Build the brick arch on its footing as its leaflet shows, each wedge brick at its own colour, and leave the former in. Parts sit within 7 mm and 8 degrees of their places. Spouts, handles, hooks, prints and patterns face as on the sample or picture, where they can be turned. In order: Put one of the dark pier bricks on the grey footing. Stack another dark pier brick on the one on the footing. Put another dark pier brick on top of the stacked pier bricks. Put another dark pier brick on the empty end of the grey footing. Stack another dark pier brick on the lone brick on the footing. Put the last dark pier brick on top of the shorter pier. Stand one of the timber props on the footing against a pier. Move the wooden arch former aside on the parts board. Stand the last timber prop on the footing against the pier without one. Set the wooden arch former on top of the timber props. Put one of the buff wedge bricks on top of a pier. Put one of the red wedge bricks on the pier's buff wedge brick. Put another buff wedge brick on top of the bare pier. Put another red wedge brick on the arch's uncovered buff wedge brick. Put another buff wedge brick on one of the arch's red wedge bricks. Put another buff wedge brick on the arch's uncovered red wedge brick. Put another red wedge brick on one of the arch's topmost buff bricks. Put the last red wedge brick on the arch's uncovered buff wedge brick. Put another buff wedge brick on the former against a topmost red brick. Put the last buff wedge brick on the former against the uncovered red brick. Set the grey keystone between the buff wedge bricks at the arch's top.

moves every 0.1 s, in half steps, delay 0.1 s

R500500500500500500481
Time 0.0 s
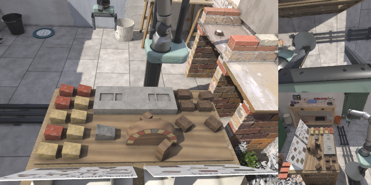C544 R461639518500600500400500495110e536568566

R510502497
R525506491
R552516481
R579526470
R597530462500498500500
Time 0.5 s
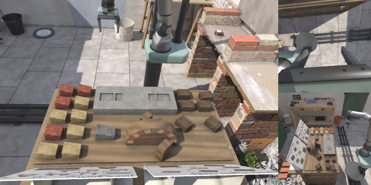C544 R472643514500600500400500495091e542567568

R605532461
R606534459500496500500
R606534459
R606536459500496498500
R607536461500496498500
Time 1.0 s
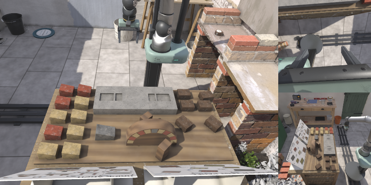C544 R501653502500600500400500492091e551565572

R607534461500496500500
R608534459500496500500
R606536459500496498500
R606536459500496498500
R606534459
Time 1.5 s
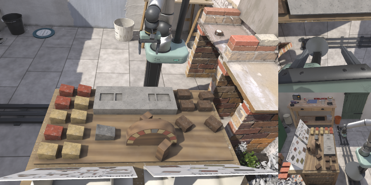C544 R531663491500600501401500488091e553565570

R607536461500496500500
R605536461
R606536459498496498500
R606536459498496498500
R604536459500496498500
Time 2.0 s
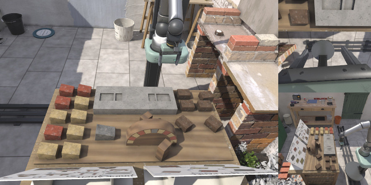C544 R561673480500600500401500485091e553568557

R604538459500496498500
R604540459500496500500e505526425
R607540461500496500500
R605542461498496498500
R605542461498496498500
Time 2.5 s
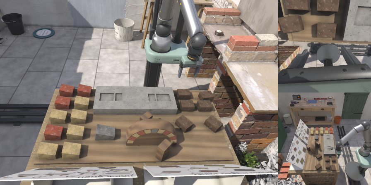C544 R590684469500600500402500481091e556575536

R603544462500496500500
R599550462
R591552465
R570548473
R541538484
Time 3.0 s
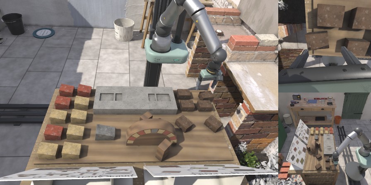C544 R616697459499600501402500479091e569589518

R517524492
hold
hold
hold
R500504500
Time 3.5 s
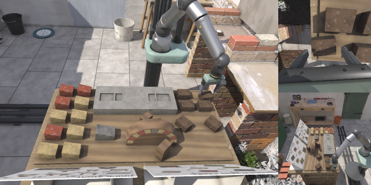C544 R618701458500600500402500479091e571591516

R502524500498498500500
R502546500
R502548500500500498500
R500536500
R498520500
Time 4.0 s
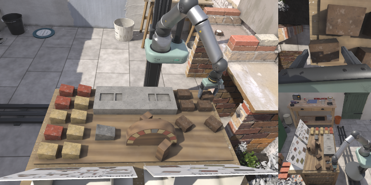C544 R619710458500600500402500479091e573595512

R500510500500500500460
R500504500500500500460
R500502500500500500460
R500502500500500500490
R500502500500500500490
R500502500500500500490
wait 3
R500484500
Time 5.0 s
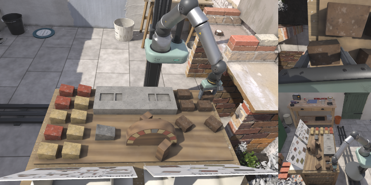C544 R619711458500600500402500479075e573595512

R496464502
R479436510
R458418520500502500500
R430424527500504500500
R406444527500506500500e443450558
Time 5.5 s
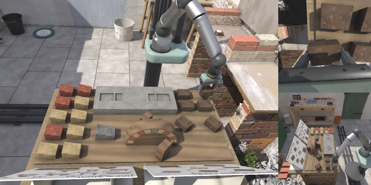C544 R612697461501600499402500480075e566584523

R391464515500508500500e442464546
R383476500500508500500
R382486486500508500500
R383490478500508502500
R386490467500508502500
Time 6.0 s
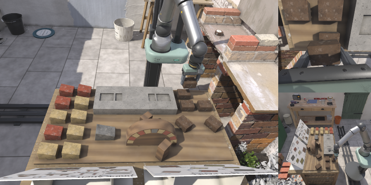C544 R581689462501600499401501487075e552578531

R389488457500508500500
R396488444500508500500
R411490437500506500500
R438510446500504500500
R462532464
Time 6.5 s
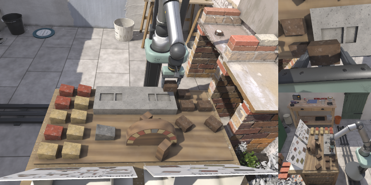C544 R553687448501600500400501494075e542583525

R484534483
R496524496
R502510500
R502502500
hold
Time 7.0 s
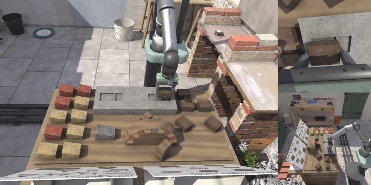C544 R550694445501600500400500494075e541587521

R500498502
R500500502
R500510502500502502500
R500522502
R502524502500502500500
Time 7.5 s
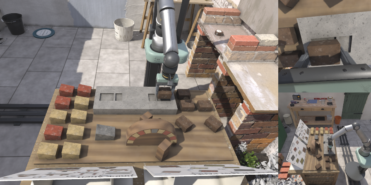C544 R550697445500600500400500495075e541587520

R500518502
R500514500
R500512500
R500506500
R500502500
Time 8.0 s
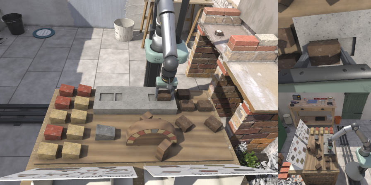C544 R550701446500600500400500496075e541589518

R500500500
hold
hold
R500502500500500500516
hold
R500500500
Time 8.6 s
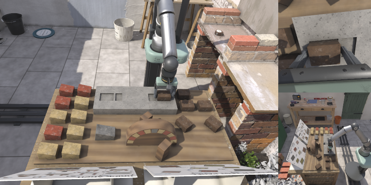C544 R550702445500600500400500496091e541589518

hold
R500490500
R500476500
R500450500500498500500
R502420500500496500500e499474532
R525418485500490500500e506482521
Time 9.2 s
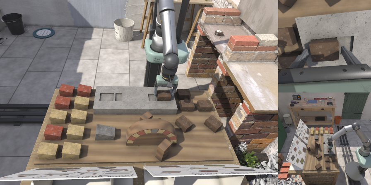C544 R550693445500600500400500494091e541585523

R563446464500482500500e521506488
R593478446502476500500e530526459
R599498442500472502500e535540446
R599510440500472500481
R601516442500472500500
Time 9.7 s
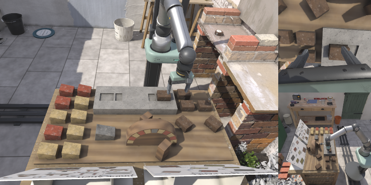C544 R570683433500600500403500474090e549593513

R599518442500472500500
R599520442500472500500
R599526440498472500500
R599530442498472500500
R591534447500474498500
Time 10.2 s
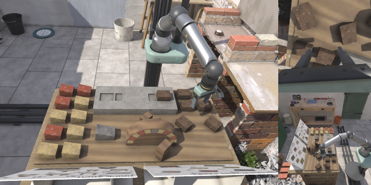C544 R598689417499600500414500449072e566614497

R583540449500480498500
R564542459498488500500
R538540476
R515526488
hold
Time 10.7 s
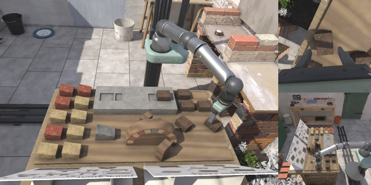C544 R615700407500600500421500438072e581637490

hold
R498500498
hold
hold
R500522498
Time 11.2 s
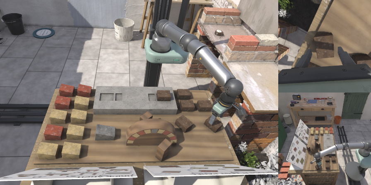C544 R615701407500600500421500438072e581637490

R502546498
R500550498
R500536500500498498500
R500522500
R500510500500500500460
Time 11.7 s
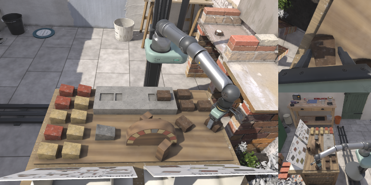C544 R615711406500600500422500438072e580641489

R500502500500500500460
R500502500500500500460
R500502500500500500490
R500502500500500500490
R500502500500500500490
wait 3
R500486500
R496466502
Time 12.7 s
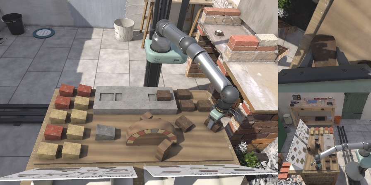C544 R616711406500600500422500438056e580641489

R479442512500494500500
R456430524500486500500
R432434539500474500500
R415448551500462500500e407390535
R407456556500456500500
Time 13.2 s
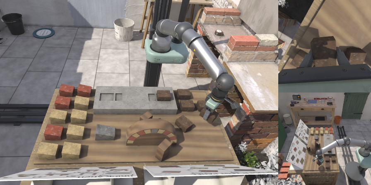C544 R601695415500600500435500424056e564617495

R407458556500454500500
R409462555502454500500
R407462556502454500500
R407464556500454500500
R407466558500456500500
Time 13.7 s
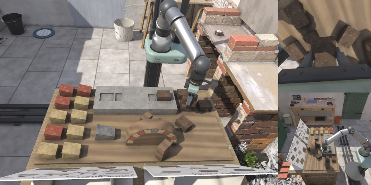C544 R575685430500600499475499403056e543596510

R405472556502458500500
R407478554502460500500
R420492546500472500500
R438504538500486500500
R462514522e476496517
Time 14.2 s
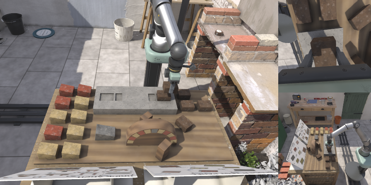C544 R552682444501600500505500400056e530587524

R485514508
R496510502
hold
hold
hold
R498514498500498502500
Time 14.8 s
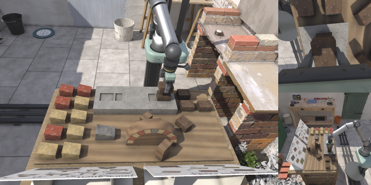C544 R550684445501600500505500400056e528587525

R498528498
R500528500
R500520502
R500514500
R500508500
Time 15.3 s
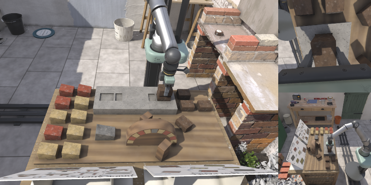C544 R550691445500600500506500400056e528590522

R500502500
hold
hold
R500500500500500500516
hold
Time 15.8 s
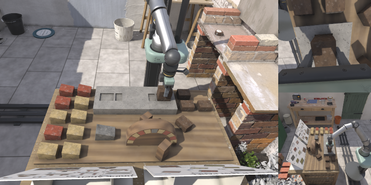C544 R550691445500600500506500400056e528590522

hold
hold
R500492500
R500476500
R510458499
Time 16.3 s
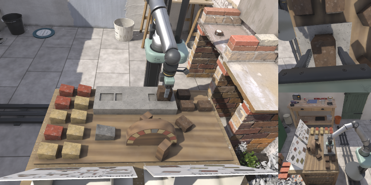C544 R550689445500600500506500400072e528589522

R528442497
R558448494
R589472489
R609496487
R613504487500502500500
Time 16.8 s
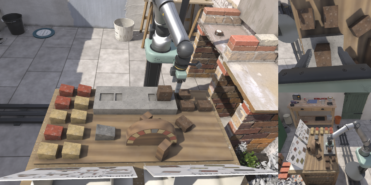C544 R569679443500600500506500400072e537588521

R613508487
R613514487
R611524489e548532459
R605536489
R591554489
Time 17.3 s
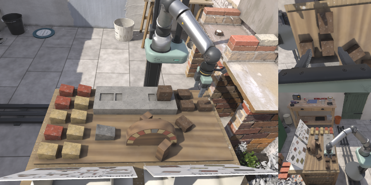C544 R600685439500600500505501400072e552596509

R571572491
R544570494
R520554498
R504532500
hold
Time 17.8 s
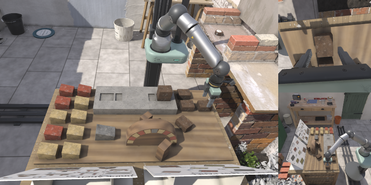C544 R611700438500600500505500400072e559604502

hold
hold
hold
R502526502
R502550502
R502550500
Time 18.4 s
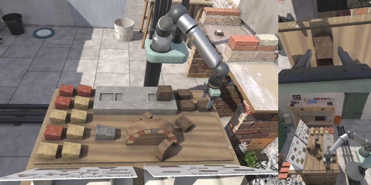C544 R611704438500600500505500400072e560607501

R500536500
R500522502
R500508500498500500460
R500502500498500500460
R500502500500500500460
